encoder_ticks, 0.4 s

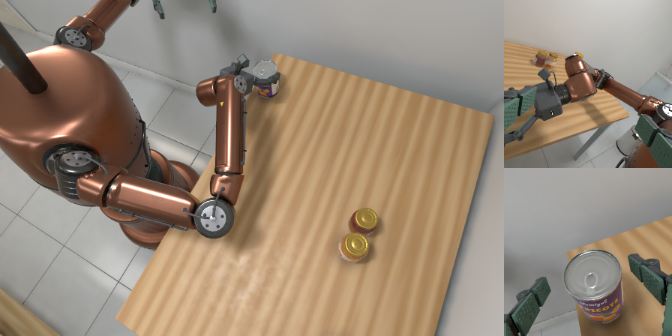R joints 72 51 -42 111 -128 59 34, 698 18 122, 66 54 -53, 63 -78 0, 115. L joints 58 68 -1 121 135 -62 172, 532 92 355, -1 -97 -24, -96 -5 27, 138. Torso joints 200. Camera 560 -690 917, 0 42 -91, 94 -30 -14
2870,2629,1565,3315,588,2715,2431,115,2707,2822,2035,3424,3580,1345,4003,138,200

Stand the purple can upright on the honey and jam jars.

2834,2614,1533,3289,543,2662,2426,70,2708,2822,2034,3423,3580,1345,4003,138,199
